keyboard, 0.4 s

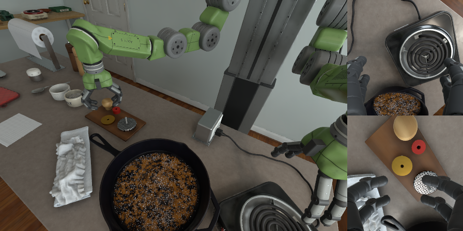R -245 414 508, 1 100 1, 93 -2 38, 52, tips 18 -34 134, 18 34 133, -18 34 133, -18 -34 133. L 298 333 171, 0 100 0, -5 0 -100, 126, tips 18 74 147, 18 -74 147, -18 -74 147, -18 74 147. Base. Camera 523, 4 67 74, 100 -6 0

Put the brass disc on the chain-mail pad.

R> a12 r3 s2 q3 L> e1
